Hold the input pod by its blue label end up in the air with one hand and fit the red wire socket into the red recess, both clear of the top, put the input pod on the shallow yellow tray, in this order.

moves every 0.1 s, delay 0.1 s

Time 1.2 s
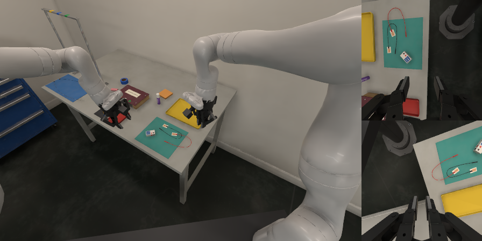C547 R521634368500600499443501582015e558523305 L436642378528596504453518414048e392533305

R489528517501537500500e457516506 L511535522491468487500
R490528517501537500500e454520505 L512536523490469487500
R490528517501537500500e451524504 L513537521490472488500
R490528517501537500500e449529504 L514537517492478491500
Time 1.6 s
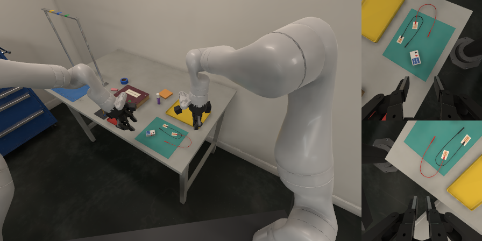C547 R516647376500600499497501600015e538530308 L442658388543590507501507400048e388543317

R490526516501534500500e452532504 L515534512495486493500
R493519512501526500500 L513525508498493496500
R496512508501516500500 L509516504
R499505504500507500500 L506506501
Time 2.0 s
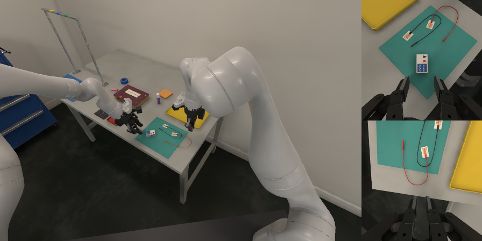C547 R513656382500600500542500591015e519543310 L447671392549587508519499402048e387553327

R500503501500502500500
R501500501
hold
L500500500
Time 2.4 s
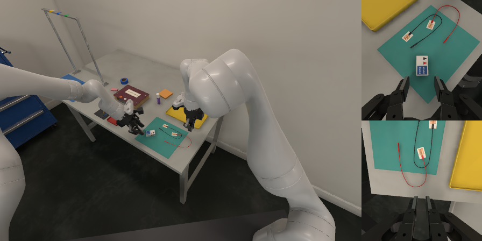C547 R512658382500600500546500589015e518544312 L448672392549587509519499402048e387554327

L502504500
L504508501
L507513501
L508514501500499501500
L508513500
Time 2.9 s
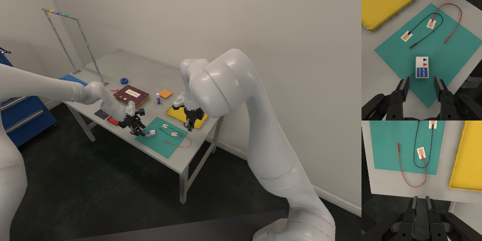C547 R513657382500600500546500589015e518544312 L450676393549587509519499402048e388556329

L506510500
L502505501
hold
hold
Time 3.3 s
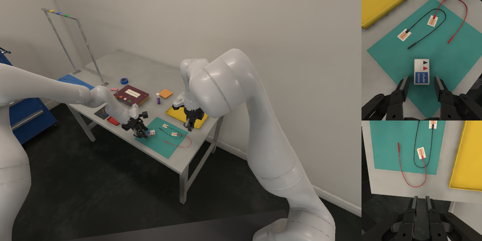C547 R513657382500600500546500589015e518544311 L452680393548587509520499402048e390558332

hold
L499500500500500500460
L499500500500500500460
L500500500500500500460
hold
L500500500500500500460
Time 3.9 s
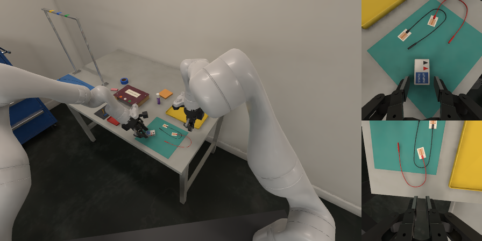C547 R513657382500600500546500589015e518544311 L452680393548587509520499402043e390558332

L500500500500500500470
hold
hold
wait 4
L500493500
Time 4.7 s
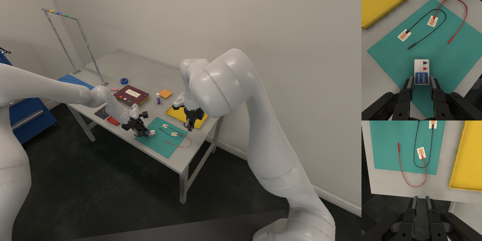C547 R513657382500600500546500589015e518544311 L452680393549587509520499402029e390558332

R499500499 L500485502
R494502499 L500475512501498498500
R487506498 L500472523501497496500
R476512497 L499475535502496493500
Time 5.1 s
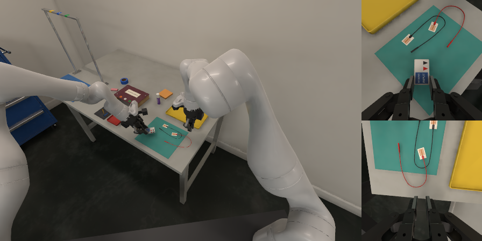C547 R511658382500600500546500589015e518544311 L453674395549586510521500402029e390556330

R466516496 L500483539502495491500
R457519494 L499491531501496493500
R456521494e476522497 L500494520502497495500
R460522495e476523498 L501496510
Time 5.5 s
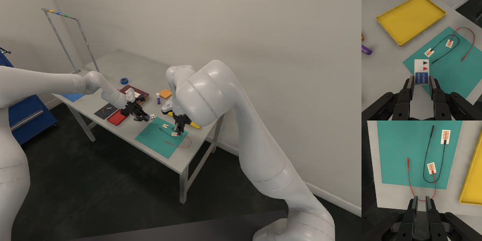C547 R497664380500600500546500589015e511550311 L452665409557581515527499404029e387561332

R467522495e481521499
R481520498
R493516499
R500508501 L500500500
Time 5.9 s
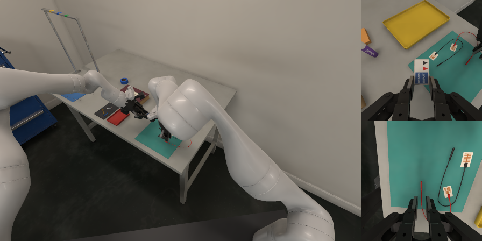C547 R483674378501600500546500589015e502559311 L452665412559579518529500404029e386562333

hold
hold
hold
hold
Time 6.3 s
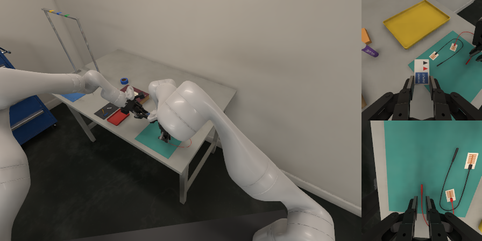C547 R483676379500600500546500589015e502560311 L452664412558579518529500404029e386562333

hold
R500506500
R500513500
R500515500
R500509500
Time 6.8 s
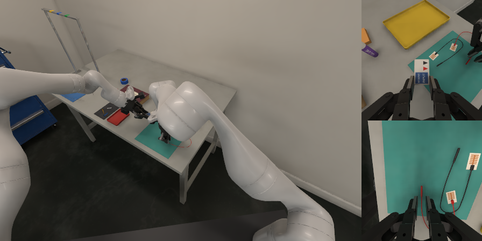C547 R483679379500600500546500589015e502561312 L452665412558579518529500404029e386562333

R500504500
hold
hold
R500500500500501500485
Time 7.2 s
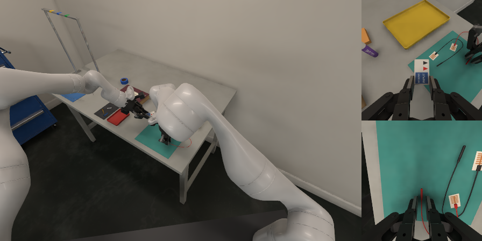C547 R483681379500600500546500589015e501562313 L452665412558579518528500404029e386562333

hold
hold
hold
hold
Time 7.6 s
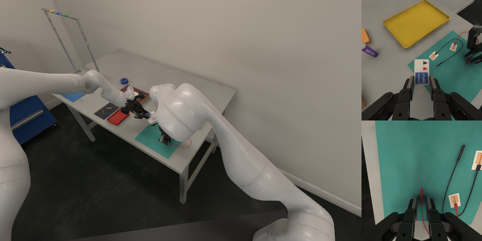C547 R483681379500600500546500589013e501562313 L452665412558579518528500404029e386562333

hold
hold
hold
R499494501500501501500 L503500499
R499487502499503503500 L506500498
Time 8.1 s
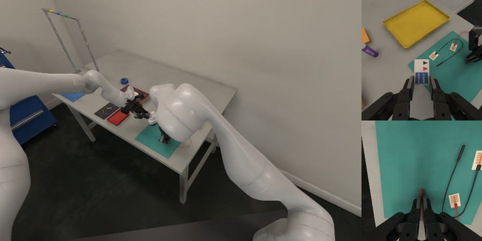C547 R483681379500600500546500589003e501562313 L452665412558579518528500404029e386562333

R499483508496511510500 L512500497
R498485513492519518500e528488527 L515499496
R498486517488524522500 L517500495
R496485517486525523500 L518500495
